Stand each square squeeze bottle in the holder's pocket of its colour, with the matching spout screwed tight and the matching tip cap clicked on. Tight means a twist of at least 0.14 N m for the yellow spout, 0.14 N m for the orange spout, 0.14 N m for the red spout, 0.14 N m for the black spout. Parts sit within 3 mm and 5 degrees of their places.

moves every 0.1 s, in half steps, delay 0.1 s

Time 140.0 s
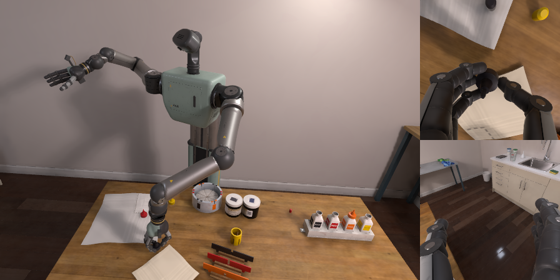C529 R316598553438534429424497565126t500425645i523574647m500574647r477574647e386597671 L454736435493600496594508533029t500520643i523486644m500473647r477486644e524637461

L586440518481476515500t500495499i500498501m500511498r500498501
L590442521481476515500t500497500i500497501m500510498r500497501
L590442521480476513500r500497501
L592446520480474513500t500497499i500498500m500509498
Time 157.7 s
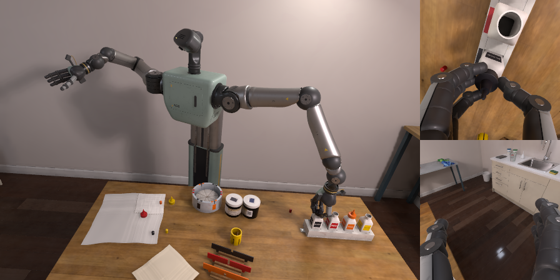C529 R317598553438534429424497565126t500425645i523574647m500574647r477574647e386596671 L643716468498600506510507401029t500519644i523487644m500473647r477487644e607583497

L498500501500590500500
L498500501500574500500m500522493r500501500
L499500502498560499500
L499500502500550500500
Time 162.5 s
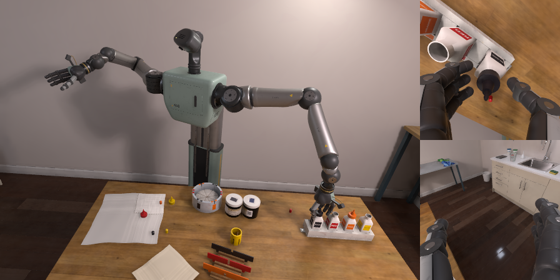C529 R317598553438534429424497565126t500425645i523574647m500574647r477574647e386596671 L642716468505600504412506454055t500535645i523467647m500463647r477467646e615588511

L499464502
L498434501500494500500
L492410498499484498500m500501500e501454542
L479402492495474495500
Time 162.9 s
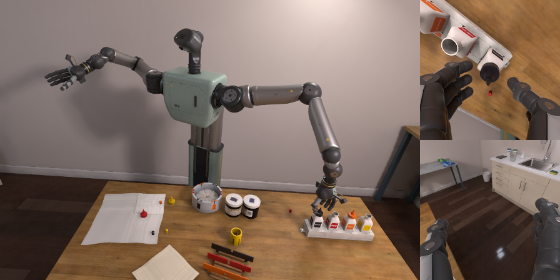C529 R317598553438534429424496565126t500425645i523574647m500574647r477574647e386596671 L642706468506600504413507451053t500536645i523466647m500465647r477467646e615583515

L453414481488466490500
L426438467482462484500
L406466457478466483500
L395484452477472487500
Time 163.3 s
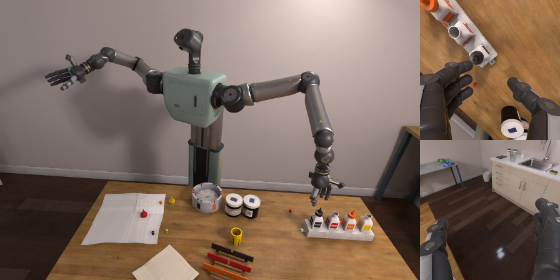C529 R317598553438534429424497565126t500425645i523574647m500574647r477574647e386596671 L630689462515599495429507429053t500536645i523466647m500466647r477467646e615574525

L393496451474474490500
L390500455469474493500e506526485
L389500460468474497500e506534477
L389500465468476502500
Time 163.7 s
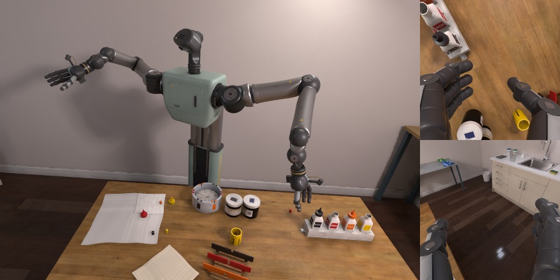C529 R317598553438534429424497565126t500425645i523574647m500574647r477574647e386596670 L606688452524595479445495416053t500536645i523466647m500466647r477467646e615577523

L388502469469476508500
L387502472471476513500
L388500477478478519500
L385500480481478524500
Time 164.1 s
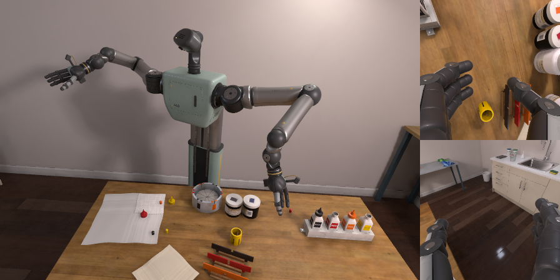C529 R317598553438534429424497565126t500425645i523574647m500574647r477574647e386596671 L582688445523590463462473411053t500536645i523466647m500466647r477467646e615585514

L388500483487478525500
L387500489490480528500
L388500493492480529500
L387500497494478529500
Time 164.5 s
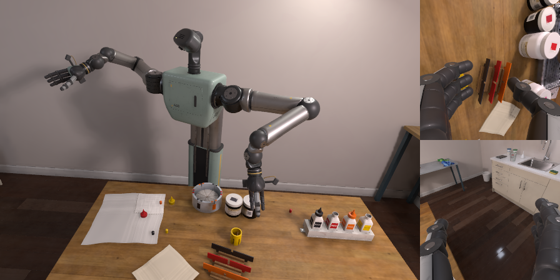C529 R317598553438534429424497565126t500425645i523574647m500574647r477574647e386596671 L556688442511590457484459410053t500536645i523466647m500466647r477467646e612596501

L384500500495478532500
L386500505497480532500
L387498510500480531500e454546441
L386498514502480532500e448544442
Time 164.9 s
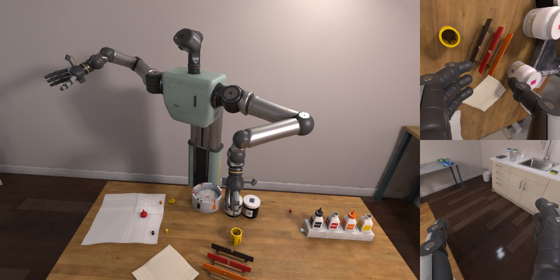C529 R317598553438534429424497565126t500425645i523574647m500574647r477574647e386596671 L530689442497589455509456411053t500536645i523466647m500466647r477467646e604609489

L387498516504480530500
L387500524508480531500e436540447
L389500527508478531500e435514444
L390500529510478530500e429494443
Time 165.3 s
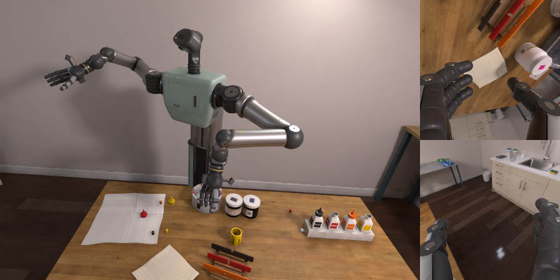C529 R316598553438534429424497565126t500425645i523574647m500574647r477574647e386596670 L505688446483589458532464412053t500536645i523466647m500466647r477467646e591618476

L393498532513478529500e422484445
L394502539515478527500e417482448
L395508541518478524500e412490452
L396514544521476521500e404504458
